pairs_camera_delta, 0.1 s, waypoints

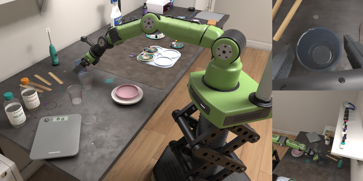R -299 -132 1270, -69 45 56, 25 -57 78, 94. Camera 691, -1 -81 -59

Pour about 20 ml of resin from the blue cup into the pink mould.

position x=-5 y=+3 z=+5 rotation rx=+0.2 ry=-0.2 rz=+0.3
